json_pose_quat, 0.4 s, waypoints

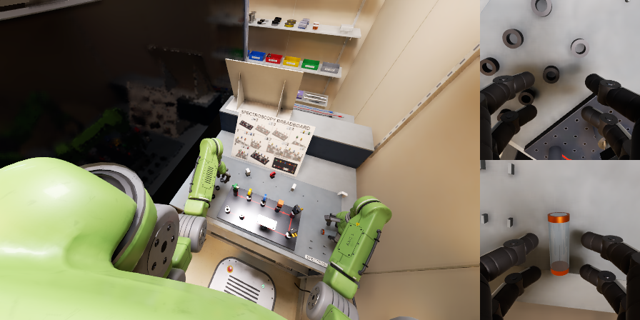R 427 -286 59, 0 0 -100, 98 19 0, 40, tips 18 -28 147, 18 28 146, -18 28 147, -18 -28 146. L 446 294 86, 0 0 -100, 71 -71 0, 47, tips 18 31 147, 18 -32 147, -18 -31 147, -18 31 146. Base. Camera 101 29 812, 56 24 -79, 39 -92 0
{"right": {"position": [0.427, -0.286, 0.059], "rotation": [0.000, 0.635, 0.773, 0.001], "gripper": 0.040, "thumb": [0.018, -0.028, 0.147], "index": [0.018, 0.028, 0.146], "middle": [-0.018, 0.028, 0.147], "ring": [-0.018, -0.028, 0.146]}, "left": {"position": [0.446, 0.294, 0.086], "rotation": [0.000, 0.924, 0.382, 0.001], "gripper": 0.047, "thumb": [0.018, 0.031, 0.147], "index": [0.018, -0.032, 0.147], "middle": [-0.018, -0.031, 0.147], "ring": [-0.018, 0.031, 0.146]}, "base": [0.000, 0.000, 0.000]}

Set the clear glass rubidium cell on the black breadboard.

{"right": {"position": [0.428, -0.286, 0.031], "rotation": [0.001, 0.634, 0.773, 0.002], "ring": [-0.018, -0.027, 0.146]}, "left": {"position": [0.446, 0.295, 0.086], "thumb": [0.018, 0.032, 0.147], "middle": [-0.018, -0.032, 0.147]}}
